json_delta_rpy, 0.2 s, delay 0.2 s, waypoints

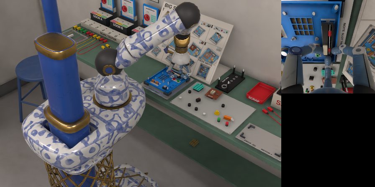R 486 -24 20, 0 0 -100, 87 -49 1, 21, tips 0 -22 132, 16 9 132, -14 7 131. Base. Camera -719 -900 1061, 57 54 -61, 68 -73 -2

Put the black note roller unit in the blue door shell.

{"arm": {"rotation": {"roll": -0.2, "pitch": 0.5, "yaw": -0.2}, "grip": 0.18, "thumb": {"thumb_x": 0.0, "thumb_y": -2.1, "thumb_z": 0.0}, "index": {"index_x": 2.0, "index_y": 1.0, "index_z": 0.1}, "middle": {"middle_x": -2.0, "middle_y": 0.8, "middle_z": -0.3}}}
